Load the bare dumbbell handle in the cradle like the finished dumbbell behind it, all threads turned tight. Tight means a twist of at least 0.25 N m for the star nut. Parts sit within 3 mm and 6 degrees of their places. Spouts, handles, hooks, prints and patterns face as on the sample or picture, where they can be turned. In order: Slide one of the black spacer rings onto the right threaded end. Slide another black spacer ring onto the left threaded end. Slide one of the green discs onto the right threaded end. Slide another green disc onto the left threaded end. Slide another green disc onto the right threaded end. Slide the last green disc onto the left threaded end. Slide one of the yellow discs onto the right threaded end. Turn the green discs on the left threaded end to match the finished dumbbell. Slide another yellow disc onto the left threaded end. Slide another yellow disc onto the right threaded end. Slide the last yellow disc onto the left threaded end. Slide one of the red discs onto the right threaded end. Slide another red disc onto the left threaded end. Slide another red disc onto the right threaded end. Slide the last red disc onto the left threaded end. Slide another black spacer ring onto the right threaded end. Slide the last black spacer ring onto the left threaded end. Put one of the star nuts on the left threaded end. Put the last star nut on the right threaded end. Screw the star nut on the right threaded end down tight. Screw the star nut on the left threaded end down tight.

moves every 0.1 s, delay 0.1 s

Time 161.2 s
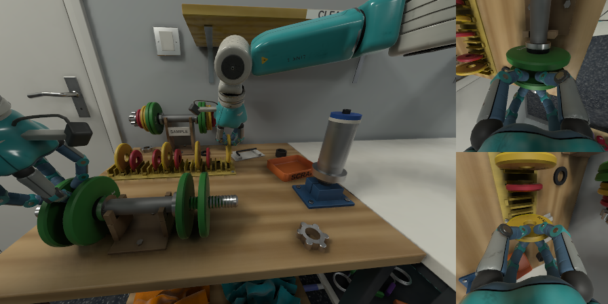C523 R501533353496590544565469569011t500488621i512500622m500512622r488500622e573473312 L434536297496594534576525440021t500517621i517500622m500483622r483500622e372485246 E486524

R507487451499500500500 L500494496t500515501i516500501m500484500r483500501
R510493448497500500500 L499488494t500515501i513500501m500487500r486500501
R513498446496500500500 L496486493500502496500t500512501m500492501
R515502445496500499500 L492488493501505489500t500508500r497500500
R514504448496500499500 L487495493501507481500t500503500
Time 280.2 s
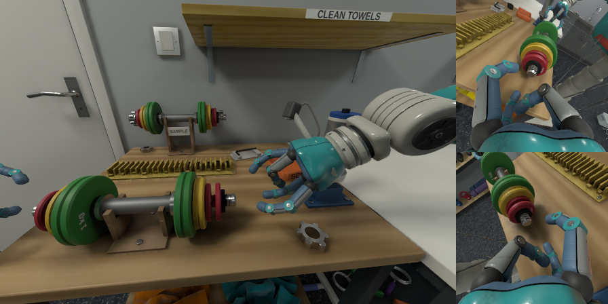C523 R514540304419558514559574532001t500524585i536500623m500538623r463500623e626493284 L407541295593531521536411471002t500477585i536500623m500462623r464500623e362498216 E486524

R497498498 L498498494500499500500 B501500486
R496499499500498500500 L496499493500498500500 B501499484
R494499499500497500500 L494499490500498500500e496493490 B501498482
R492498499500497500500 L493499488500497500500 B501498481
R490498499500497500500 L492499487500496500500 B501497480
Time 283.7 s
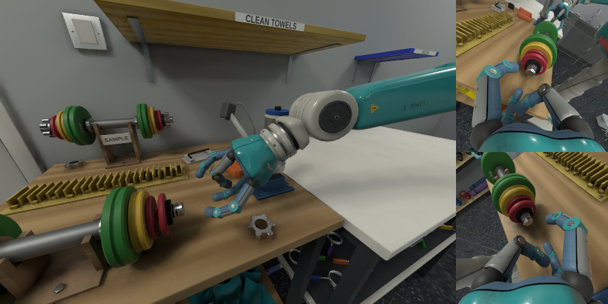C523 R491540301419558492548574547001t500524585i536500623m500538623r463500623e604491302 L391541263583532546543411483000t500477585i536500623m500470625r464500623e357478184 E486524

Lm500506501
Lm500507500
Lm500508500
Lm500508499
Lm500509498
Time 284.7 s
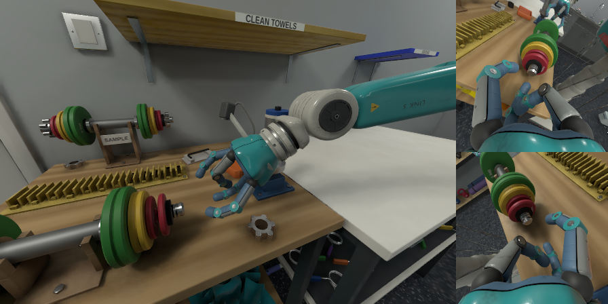C523 R491540301421561493551571549001t500524585i536500623m500538623r463500623e604491302 L390541265582536544548415479000t500477584i536500623m500488624r464500623e357478185 E486524

R508499496509497486500 L493499522509510523500
R509499496511496482500 L492498527511512527500
R510499496513496480500 L491498529512512529500
R510499496514496480500 L491499530512512529500
R510499495514496480500 L493499530511512528500
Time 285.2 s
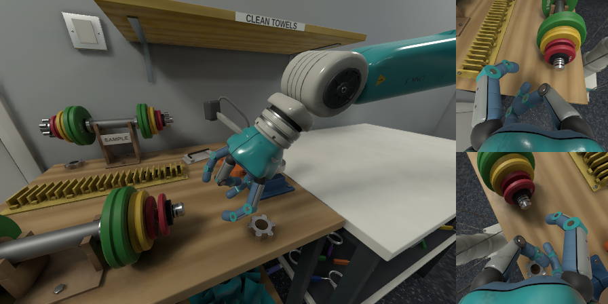C523 R497541299446584504565539566001t500524585i536500623m500538623r463500623e596483307 L385541280565565538574454452000t500477585i536500623m500488624r464500623e356477194 E486524

R510499495513496479500e471479512 L494500530511512526500
R510499495513496479500 L494500531511511525500
R510499495513496480500 L495501533511511524500
R511500494513496480500 L495501535511511525500
R511500495514496480500 L494503538511511526500
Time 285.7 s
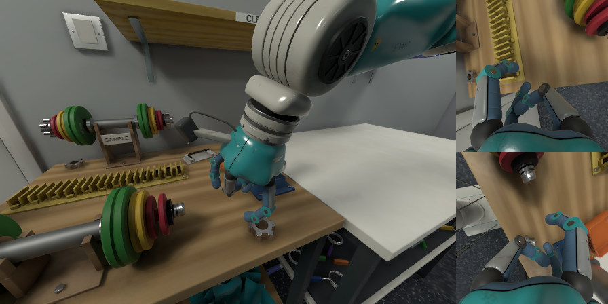C523 R503542297480595524566495575001t500524585i536500623m500538623r463500623e579474312 L381542298538583542572502430000t500477585i536500623m500488624r464500623e356480206 E486524

R510500495514496480500 L493505541512512526500
R510500495513496480500 L493506543513512526500
R510500495513496479500 L493508545513511526500
R510501494514496479500 L493510547513511526500
R510502495513496480500e454492491 L493511549514512526500
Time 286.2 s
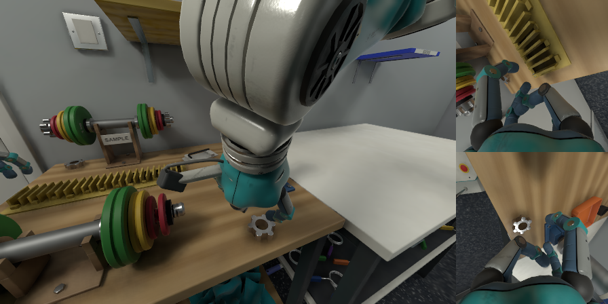C523 R510542296513586549549452573001t500524585i536500623m500538623r463500623e556470312 L376547323508583556542548423000t500477584i536500623m500488624r464500623e361487224 E486524

R510504496512497482500 L492512548513511524500
R509507498510497485500e461491487 L492512545511509520500
R508511502507498490500 L494512541508507515500
R506513505504499494500e485499494 L494511536505504510500
R505513504e494502498 L496509527503502505500
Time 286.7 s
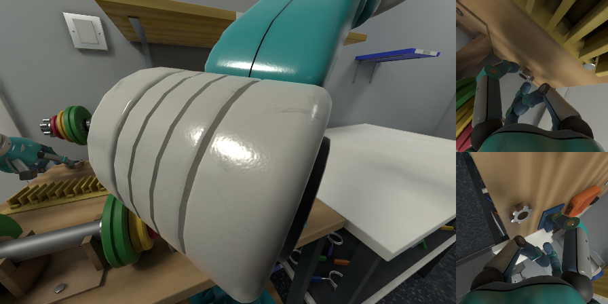C523 R515547297530572563531431565001t500524585i536500623m500538623r463500623e539467307 L372554348492572569510570429000t500477585i536500623m500488624r464500623e372496242 E486524

R502509503 L498505518
R501504501 L498502507
L499498502
R501499499
hold
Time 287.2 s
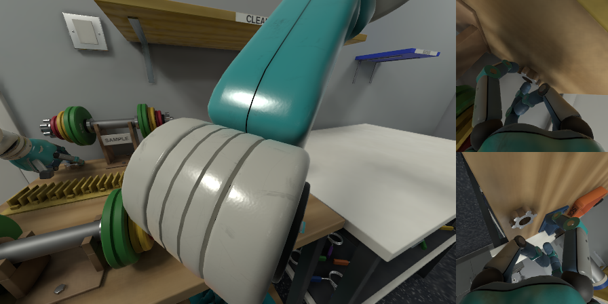C523 R515550298530572563531431565001t500524585i536500623m500538623r463500623e538468307 L372556353491571570508571430000t500477585i536500623m500488624r464500623e376497246 E486524

hold
hold
hold
hold
R501503500 L500500503500498500500
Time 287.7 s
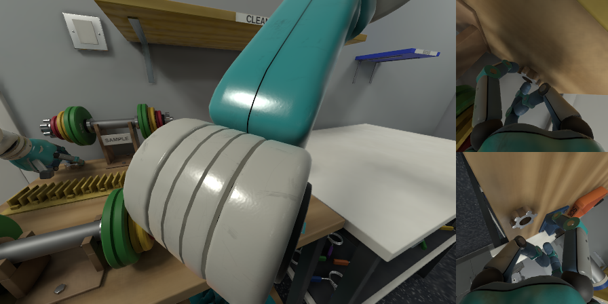C523 R515550298530572563531431565001t500524585i536500623m500538623r463500623e539468307 L371556353491571570508571430000t500477585i536500623m500488624r464500623e376497246 E486524

R501508501500499500500 L499501507500497500500
R501511501 L498502510500497500500
R501512500501499500500 L498502511500498500500
R500511499 L498501510500499500500
R500509499 L499500507
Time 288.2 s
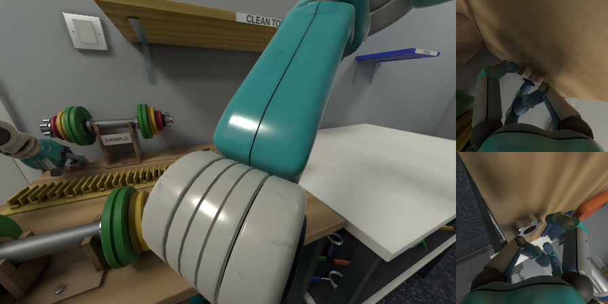C523 R516556298529572564530430565001t500524585i536500623m500538623r463500623e538473306 L370558358489571570511571430000t500477584i536500623m500488624r464500623e381498252 E486524

L500500503
R500500499 Lm500504499
Lm500505498
Lm500506497
Li492500500m500503498r508500501
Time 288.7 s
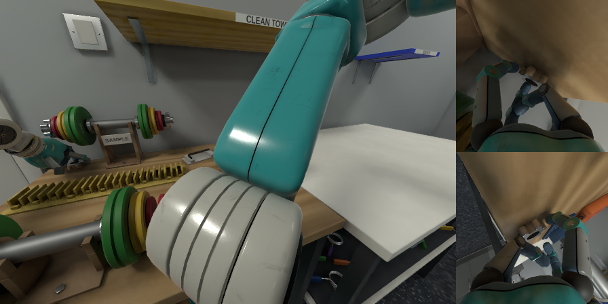C523 R516558298529572564530430565001t500524585i536500623m500538623r463500623e537474306 L370558359488571570511571430000t500477585i536500623m500489624r464500623e382499253 E486524

Li494500502m500501499r506500502
Li490500499r509500500
Li489500498m500503500r511500498
L500500499i487500496m500505500r512500497
Lm500507499r511500497
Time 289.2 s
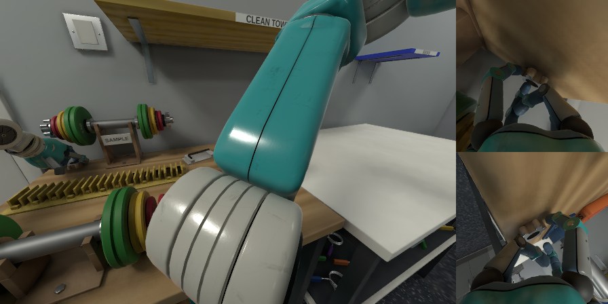C523 R516558298529572564530430565001t500524585i536500623m500538623r463500623e537474306 L370558359488571570511571430000t500477585i528500623m500488624r474500623e383499253 E486524

Lm500508498r512500496
Lm500510496r512500495
Lm500511494r512500495
hold
hold
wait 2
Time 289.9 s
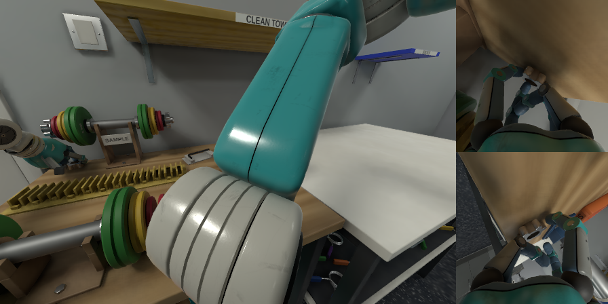C523 R516558298529572564530430565001t500524585i536500623m500538623r463500623e537474306 L370558359488571570511571430000t500477585i526500623m500489624r478500622e382499253 E486524

Ri492500500r508500500
Ri494500502r506500502
Ri490500499r510500499
Ri489500498r511500498
Ri488500497r512500497
Ri489500497r510500497
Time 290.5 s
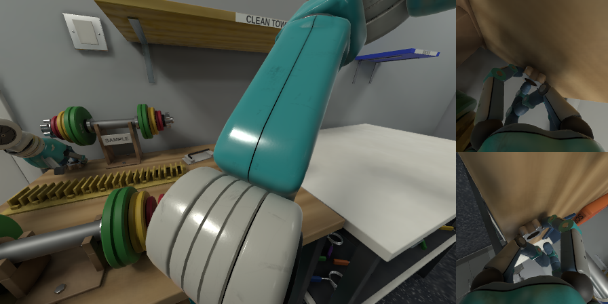C523 R516558298529572564530430565001t500524585i526500623m500538623r475500623e537474306 L370558359488571570511571430000t500477584i526500623m500489624r479500622e382499253 E486524

Ri489500497r510500498
Ri488500495r511500497
hold
hold
hold
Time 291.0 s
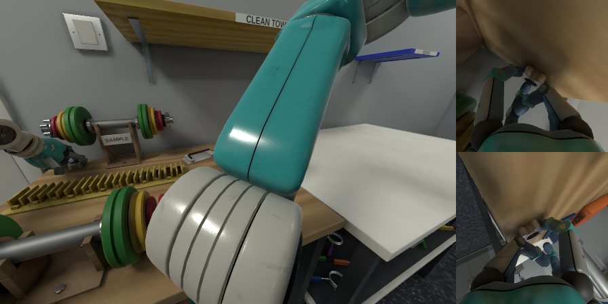C523 R516558298529571564530430565001t500524585i523500623m500538623r476500623e537474306 L370558359488571570511571430000t500477584i526500623m500489624r479500622e382499253 E486524

Rr511500496
Ri489500496 L501500499
R500496500 L501498496
R500492500 L502495490
R500487498500500500500 L502493483
R499483495 L503491477m500499500
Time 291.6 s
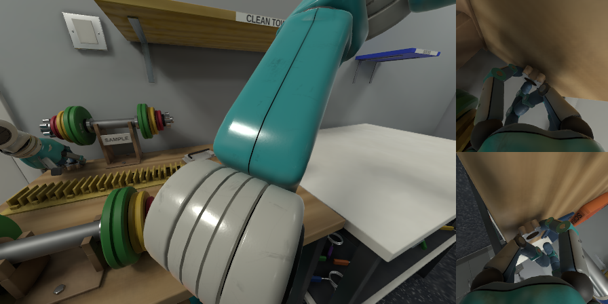C523 R516555298529572563530430565001t500524585i523500623m500538623r477500623e538472306 L371557355488571570511571430000t500477584i527500623m500491623r480500622e378498249 E486524

R497481494499500502500 L504489473500499500500m500498501
R495481494498500506500 L504487471499498499500m500497502
R493486497497499512500 L504485472496494495500m500500501
R492491500495499517500 L505486474493489491500m500501500
R493494503494499519500 L506486476489483488500i491500497
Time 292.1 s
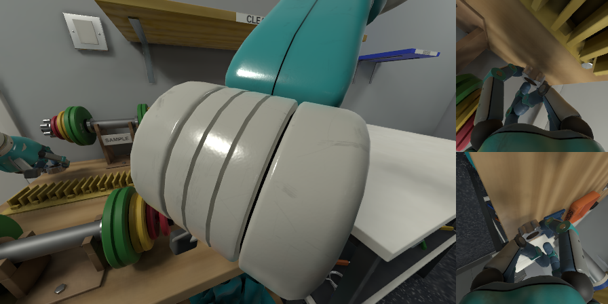C523 R512548296516579559540440569001t500524585i523500623m500538623r477500623e544465309 L373551341487576564523565428000t500477585i527500623m500488624r480500622e368493237 E486524

R493496503493499520500 L506486476486479485500
R492496503493499521500 L506485476486478484500
R492496503494499521500 L505487476486478485500
R492496502494499521500 L504488476485479485500
R492496502493499521500 L504489476484479484500
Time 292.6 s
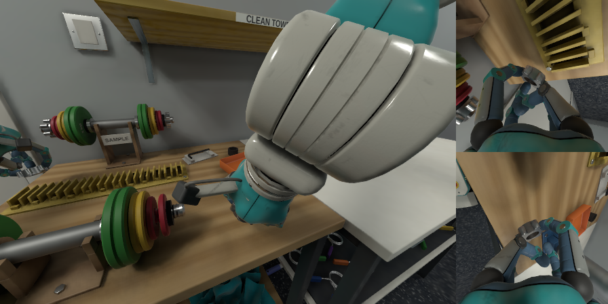C523 R507546298482585549557469576001t500524585i523500623m500538623r476500623e565466313 L376545327491593536567533434000t500477584i527500623m500488624r480500622e367487237 E486524

R493496503493499520500 L503491475484479483500
R493496503494499520500 L502492474484479482500
R492497502494499521500 L501493472483478482500
R492497503494499521500e536515494 L500494472483479482500
R493497503494499518500e532518492 L500495475484481483500
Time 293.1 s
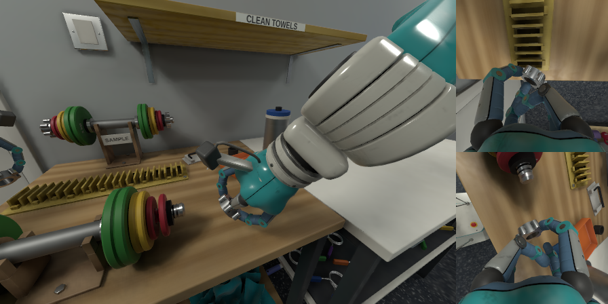C523 R501545300448577538561503579001t500524585i523500623m500538623r476500623e586473311 L378542312516599507593488465000t500477584i527500623m500488624r480500622e366485236 E486524

R493497501494498516500e535530488 L500497477486484485500
R493497501495499516500e543551480 L500497476487484485500
R494498502495499517500e543564470 L501498471485482484500
R494498503495499518500e536560465 L503498467484481483500
R492499503494499519500e526553464 L506500462483480482500
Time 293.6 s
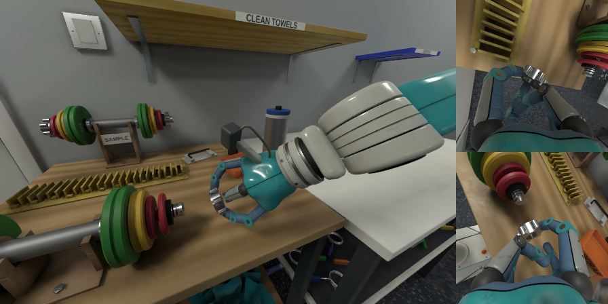C523 R497544301425560528554530579001t500524585i523500623m500538623r476500623e606498298 L379541297546588490589454505000t500477584i527500623m500488624r480500622e363487230 E486524

R491500502495500518500e516545467 L508501457484480483500
R490503499496500514500e506536475 L512502452484481484500
R490505497498500509500e498528483 L515503450485481485500
R492506497e496519490 L518507452486482486500
R495504497e495511495 L519509459488485488500
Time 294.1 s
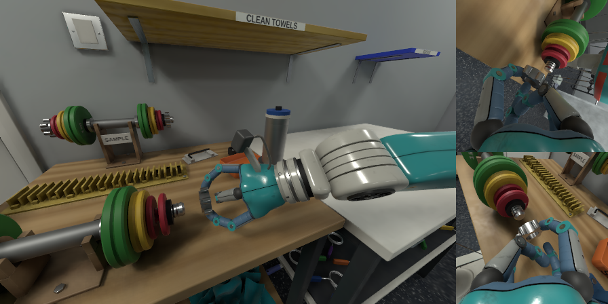C523 R491546301414545525546546576001t500524585i523500623m500538623r476500623e609516287 L387543272574567490562439550000t500477585i527500623m500488624r480500622e357488208 E486524

Re497505498 L516509477493491492500
L511508493
R500499500 L506504500
hold
L500499500500500500500
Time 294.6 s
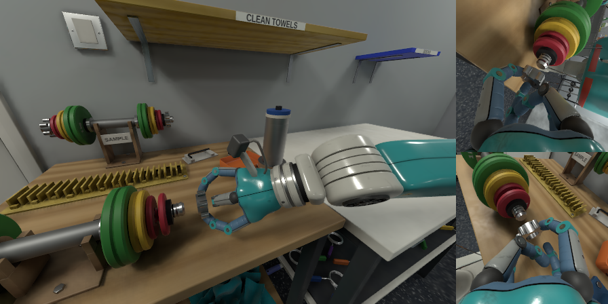C523 R491547300414545525546546576001t500524585i523500623m500538623r476500623e609517286 L392546266579561492553439558000t500477584i527500623m500488624r480500622e357488202 E486524

hold
hold
hold
hold
L501498499
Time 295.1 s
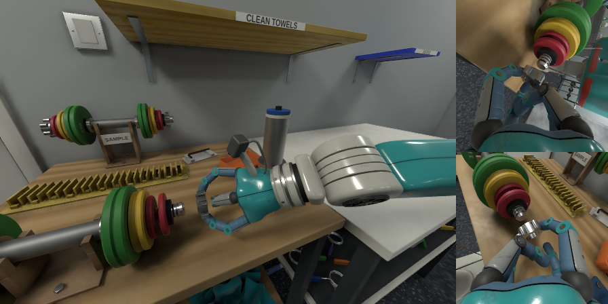C523 R491547300414545525546546576001t500524585i523500623m500538623r476500623e609517286 L392546266579561492553439558000t500477584i527500623m500488624r480500622e357489203 E486524

L503498499
L504498500
L505498500500499500500
L506498500
L505498500
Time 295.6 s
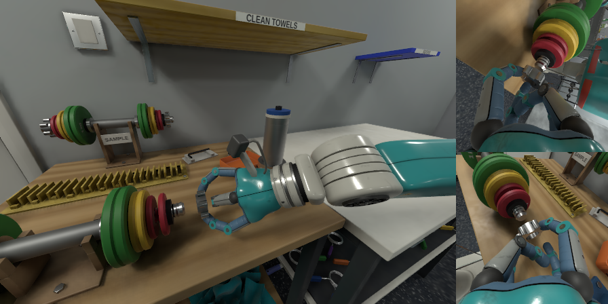C523 R491547300414545525546546576001t500524585i523500623m500538623r476500623e609517286 L395546266579561493553439559000t500477584i527500623m500488624r480500621e357489202 E486524

L505499500500499499500
L506499501
L506498501
L505498501
L505498501
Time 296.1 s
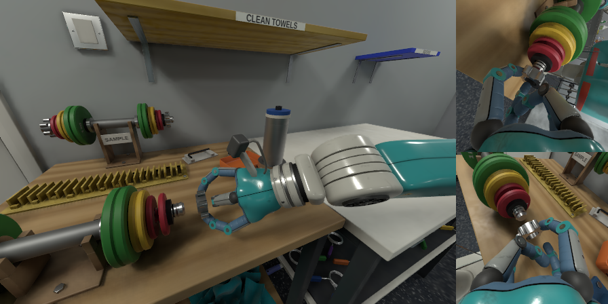C523 R491547300414545525546546576001t500524585i523500623m500538623r476500623e609517286 L397546267579560494552438559000t500477584i527500623m500488624r480500621e357489202 E486524

L505499501
L505499501
L505498501
L504498501
L500498499
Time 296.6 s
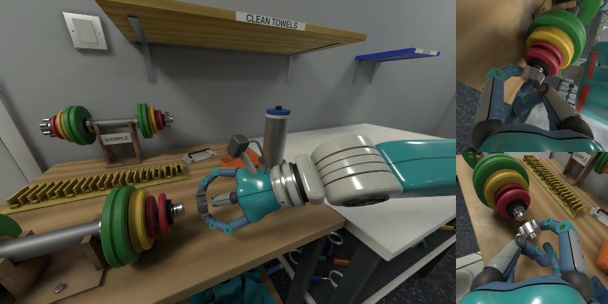C523 R491547300414545525546546576001t500524585i523500623m500538623r476500623e609517286 L400546268579560494552439560000t500477584i527500623m500488624r480500621e357490203 E486524

Lm500504498
Lm500505497
hold
Lm500507497
Lm500507497
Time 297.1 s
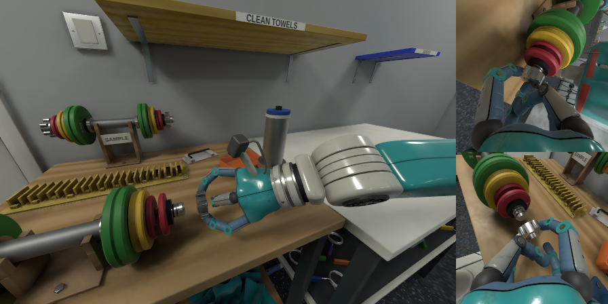C523 R491547300414545525546546576001t500524585i523500623m500538623r476500623e609517286 L400546268579560494552438559000t500477584i527500623m500489623r480500621e357490203 E486524

L500499500m500508497
L501498500505500502500
L501498499512500504500
L502498498516500506500m500501500
L502498498518500506500m500502500
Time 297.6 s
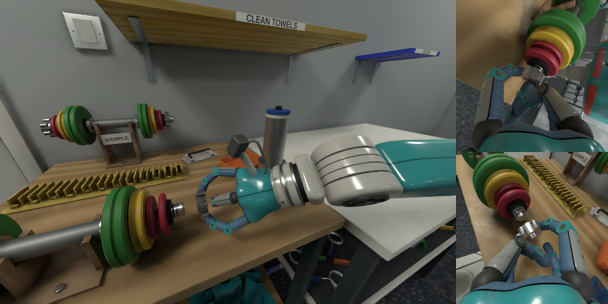C523 R491547300414545525546546576001t500524585i523500623m500538623r476500623e609517286 L400546267577564501555434552000t500477584i527500623m500489623r480500621e357488200 E486524

L502499498518500506500
L502499498517500506500
L502499498517500506500m500505499
L502499498517500506500m500506498
L502499498517499506500
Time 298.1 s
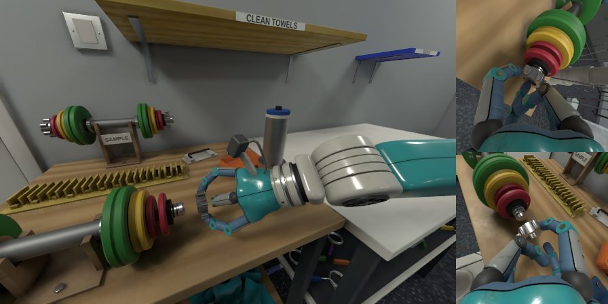C523 R491547300414545525546546576001t500524585i523500623m500538623r476500623e609517286 L400546267567570525564428527000t500477584i527500623m500488624r480500621e356479188 E486524

L502500498517499506500m500502499
L501499498513500504500m500503498
L500499498m500504497
L499499499
L498499498500500500500m500506497
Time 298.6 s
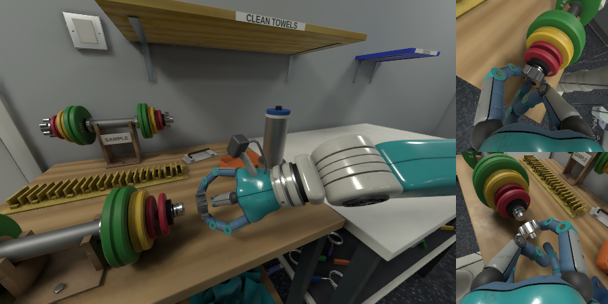C523 R491547300414545525546546576001t500524585i523500623m500538623r476500623e609517286 L400547267563568537569429514000t500477584i527500623m500489623r481500621e357476183 E486524

hold
L498499498
hold
hold
hold
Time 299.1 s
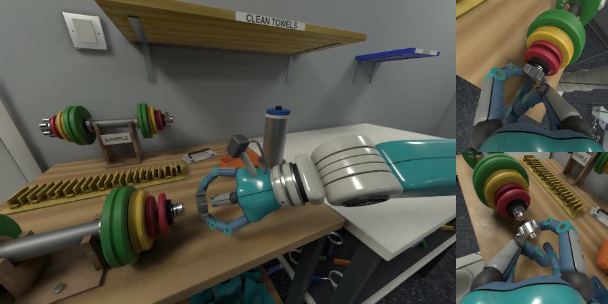C523 R491547300414545525546546576001t500524585i523500623m500538623r476500623e609517286 L399547267563568538569429514000t500477584i527500623m500491622r481500621e357476183 E486524

L498499499
L498499498
hold
Lm500499501
Lr507500497
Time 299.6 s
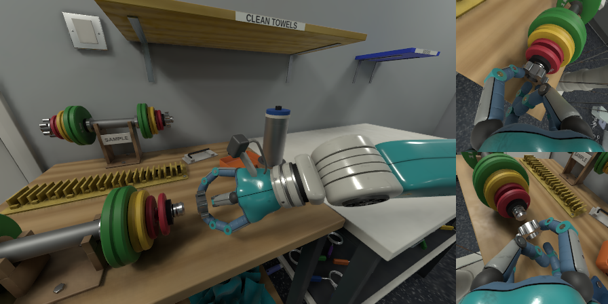C523 R491547300414545525546546576001t500524585i523500623m500538623r476500623e609517286 L398547266563568538569429514000t500477584i524500622m500491622r484500620e357476183 E486524

Lm500499501r508500496
hold
L496498498
L493498497499500500500
L492499498491500497500r506500497
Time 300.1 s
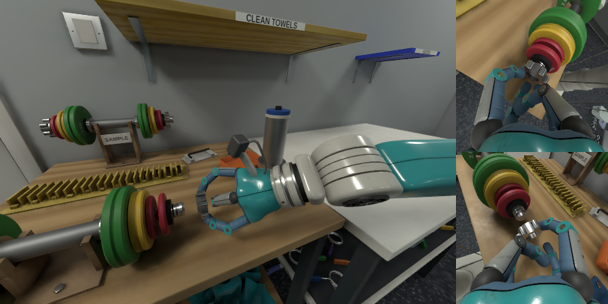C523 R491547300414545525546546576001t500524585i523500623m500538623r476500623e609517286 L397547266563568537569429514000t500477584i520500621m500489623r490500617e357475183 E486524

L493499500483501494500
L494499501482501494500
hold
L500499499498500499500
L501498499
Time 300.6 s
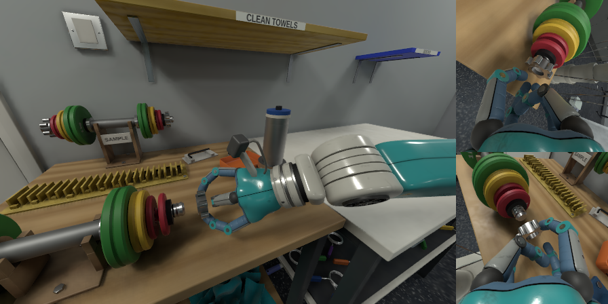C523 R491547300414545525546546576001t500524585i523500623m500538623r476500623e609517286 L395547265568570522563428529000t500477585i518500620m500489623r493500616e356479188 E486524

hold
L500499500
R499499499
R497498498500499500500e498504499
R496498498500498501500e497505498 Lt500500499
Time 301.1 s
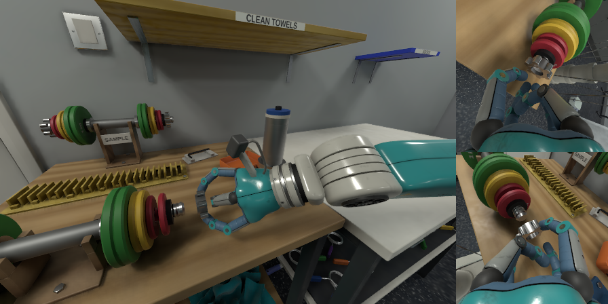C523 R490547300414545524545546577001t500524585i523500623m500538623r476500623e608518286 L395547265568569522563428529000t500477585i518500620m500489623r493500616e356479188 E486524

R495499498e497505498
R495499498500499501500e496505498
R496499498500498501500e497505498 Lt500499500
R496499498e497505498
R495498498e496506498 Lt500499501
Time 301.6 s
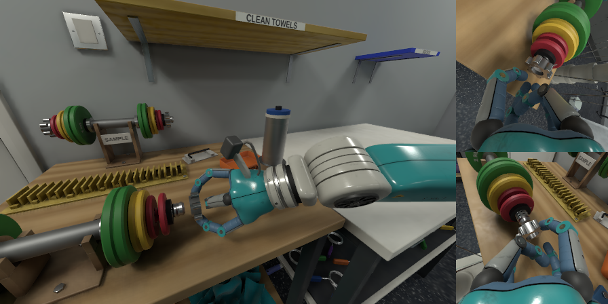C523 R487547299412543521542547578001t500524585i523500623m500538623r476500623e606521285 L395547265568569522563428529000t500477584i518500620m500489623r493500616e356479188 E486524

R495498498500499500500e495507497
R496499498e496507496
R496499497e496507496
R496498497e495508496 Lt500500499
R495498498e495508495
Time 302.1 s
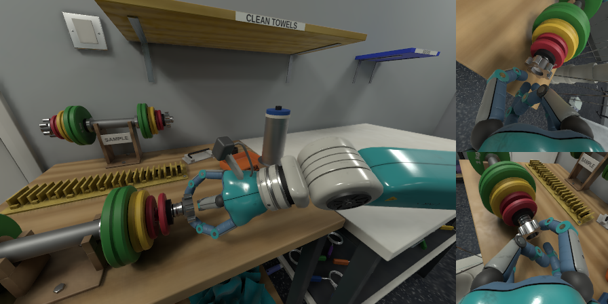C523 R485547298412543521542547578001t500524585i523500623m500538623r476500623e604525283 L395547265568569522563428529000t500477585i518500620m500488624r493500616e356479188 E486524

R495498498e495508495
R496498498e495508495
R496499497e495508495 Lt500500501
Re497505496
R500498499
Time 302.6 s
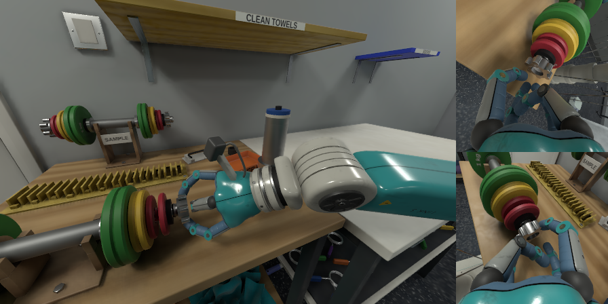C523 R483547298412543521542547578001t500524585i523500623m500538623r476500623e601528281 L395547265568570522563428529000t500477584i518500620m500489624r493500616e356479188 E486524

hold
R500499499
hold
Lt500500499
hold
R500499499499500500500
R500498499493500498500
R500498500486500495500 Lt500499500
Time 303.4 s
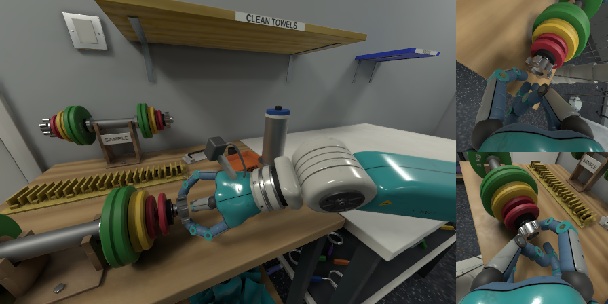C523 R483547298413545519542550576001t500524585i523500623m500538623r477500623e601527282 L395547265568569522563428529000t500477584i518500620m500489623r493500616e356480188 E486524

R499498500484500493500 Lt500499501
R499498500483500493500e494480522
R499498500483500494500
R499499500483500494500
R499499500483500493500
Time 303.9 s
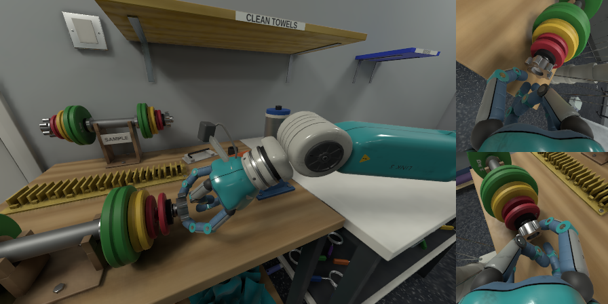C523 R483547298419559502549566557001t500524585i523500623m500538623r477500623e598517292 L395547265568569522563428529000t500477585i518500620m500488624r493500616e356479188 E486524

R499499500483499493500
R499499500483499493500 Lt500500499
R499499500483500494500
R500499499489500496500
R502500499 Lt500500501
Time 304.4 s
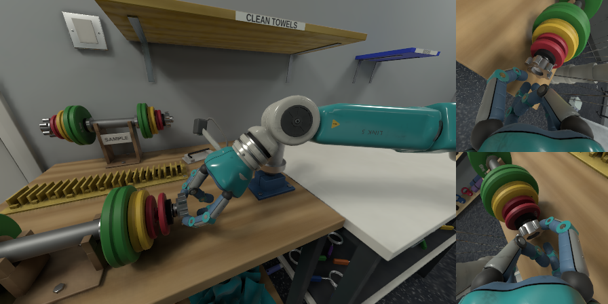C523 R483546298426565484557573537001t500524585i524500623m500538623r477500623e594512298 L395547265568569522563428529000t500477584i518500620m500489624r493500616e356479188 E486524

R503500499
R503500500
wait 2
Ri508500500r493500500
Ri507500499r494500499 Lt500499500
R502499500i506500499 Lt500500499
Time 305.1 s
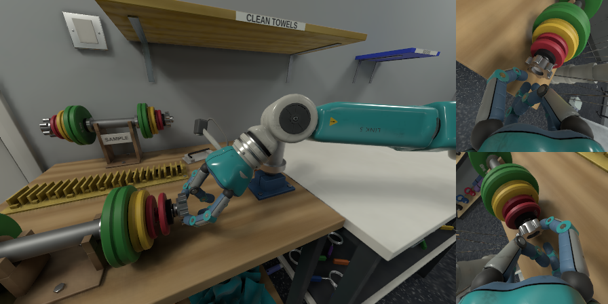C523 R483547298426566483557573537001t500524585i526500623m500538623r477500623e594512298 L395547265568569522563428529000t500477585i518500620m500489624r493500616e356479188 E486524

Ri508500500r492500500
Ri507500501r490500501
Lt500500501
hold
Ri501500500 Lt500499501
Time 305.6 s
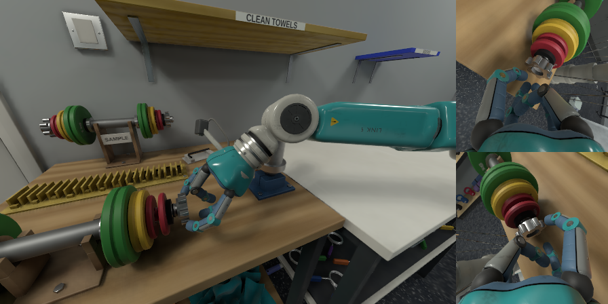C523 R483547298426566484557573537001t500524585i536500623m500538623r465500623e595511298 L395547265568569522563428529000t500477584i518500620m500489623r493500616e356479188 E486524

hold
hold
R508497502 L496494498
R515493505 L493488496
R515485505 L492484495t500500499
R512479504 L493483496
